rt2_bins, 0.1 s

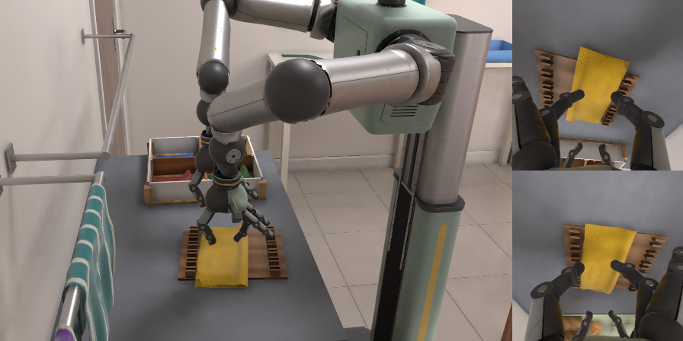R 455 -11 117, -1 11 -99, -100 -9 0, 39, tips 0 -29 145, 23 103 129, 0 28 147, -23 102 130. L 445 157 113, 1 -10 -100, 100 9 0, 40, tips 0 30 145, 23 -102 130, 0 -28 146, -23 -102 129. Base. Camera 552 1204 800, -15 -89 -44, -99 15 3

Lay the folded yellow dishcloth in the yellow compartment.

0 130 130 127 129 129 136 175 128 128 128 128 128 128 128 128 128 128 128 128 125 127 127 129 129 135 174 128 128 128 128 128 128 128 128 128 128 128 128 128 128 128
